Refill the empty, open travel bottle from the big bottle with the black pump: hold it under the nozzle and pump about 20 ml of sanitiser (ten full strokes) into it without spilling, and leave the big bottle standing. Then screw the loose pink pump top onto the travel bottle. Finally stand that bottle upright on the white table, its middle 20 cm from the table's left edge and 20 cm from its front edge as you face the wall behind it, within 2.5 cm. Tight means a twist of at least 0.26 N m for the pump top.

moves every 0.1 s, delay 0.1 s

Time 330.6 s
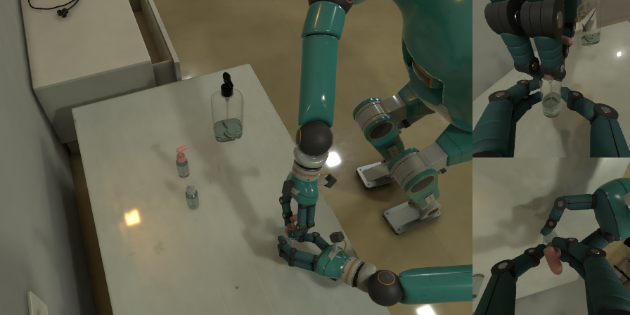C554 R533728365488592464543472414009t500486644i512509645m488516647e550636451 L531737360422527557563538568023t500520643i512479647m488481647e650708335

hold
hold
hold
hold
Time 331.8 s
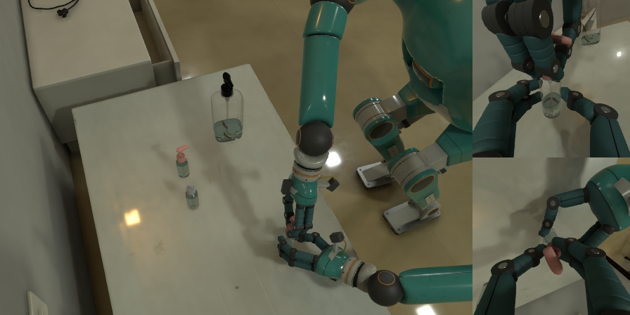C554 R533727365488592464525467409009t500486644i512509645m488516647e551636450 L531737360422527557563538568023t500520643i512479647m488481647e650708335

R499498499498512496500i500486493 Le502498499
Ri500493497m500467482
Rt500528484i500495498
hold
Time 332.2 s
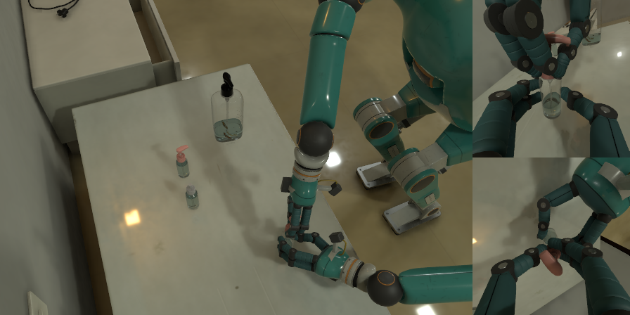C554 R533728365488592464507464407007t500486644i512503643m488517647e555633448 L531737360422526557563538568023t500520644i512479647m488481647e650707334

hold
hold
hold
hold
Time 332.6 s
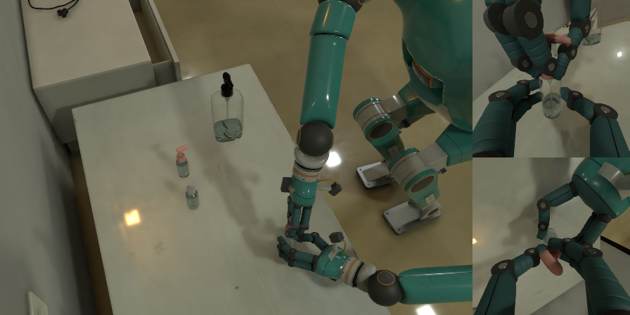C554 R533727365488592463507464407007t500486644i512504643m488517647e555633448 L531737360422526557563538568023t500520644i512479647m488481647e650707334

hold
Ri500496498m500466481
hold
hold
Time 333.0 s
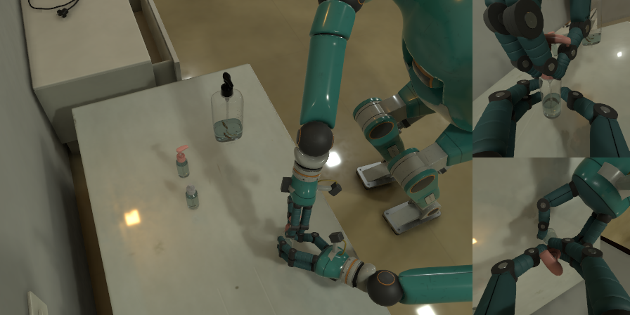C554 R533727365488592463507464407007t500486644i512504643m488517647e555633448 L531736360422526557563538568023t500520644i512479647m488481647e650707334

hold
hold
Lt500476490i500531484
Ri500497499
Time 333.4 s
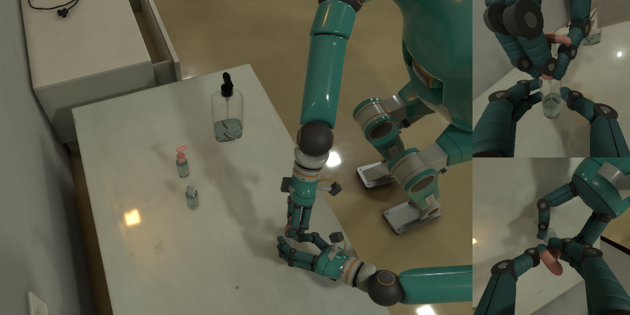C554 R533727365488592463507464407007t500486644i512504643m488517647e555633448 L531736360422526557563538568023t500520644i512479647m488481647e650707334

hold
hold
hold
hold
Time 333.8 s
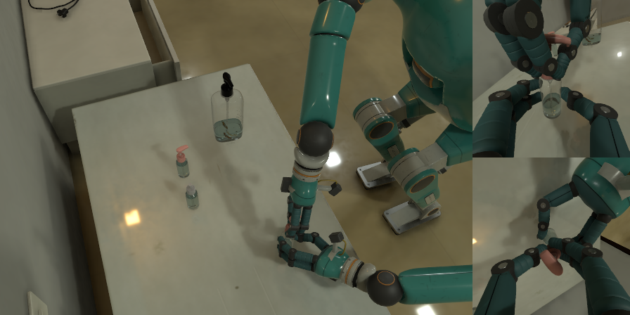C554 R533727365488592463507464407007t500486644i512504644m488517647e555633448 L531737360422526557563538568023t500520644i512479647m488481647e650707334

hold
hold
hold
hold
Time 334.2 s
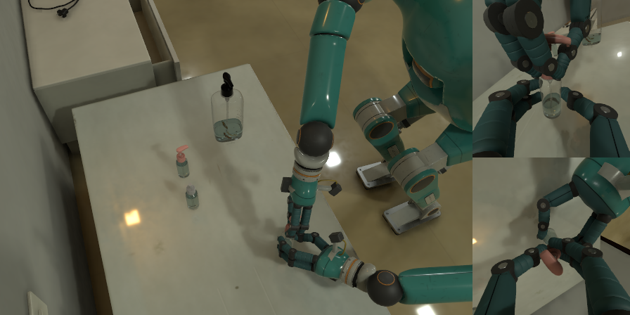C554 R533727365488592463507464407007t500486644i512504644m488517647e555633448 L531736360422526557563538568023t500520644i512479647m488481647e650707334

hold
Ri500498499m500466480
hold
Lt500477491m500530484
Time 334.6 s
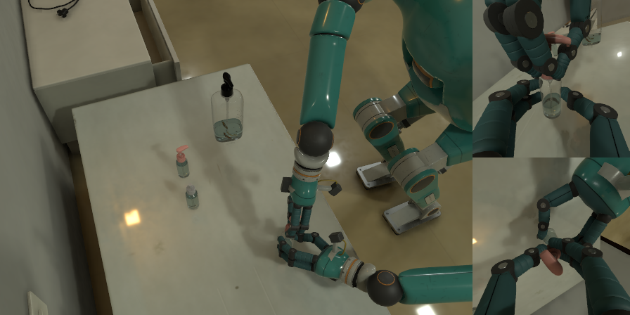C554 R533727365488592463507464407007t500486644i512504644m488517647e555633448 L531736360422526557563538568023t500520644i512479647m488481647e650707334

hold
hold
hold
hold
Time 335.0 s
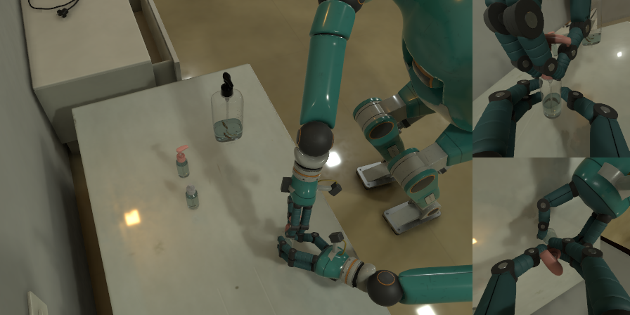C554 R533727365488592463507464407007t500486644i512504644m488517647e555633448 L531736360422526557563538568023t500520644i512479647m488481647e650707334

hold
hold
Ri500499500m500465479
hold
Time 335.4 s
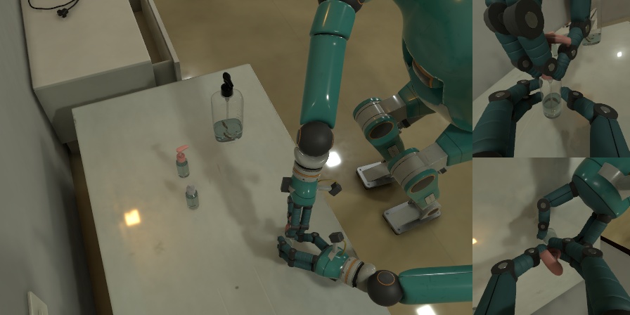C554 R533727365488592463507464407007t500486644i512504644m488517647e555633448 L531736360422526557563538568023t500520644i512479647m488481647e650707334

hold
hold
hold
hold
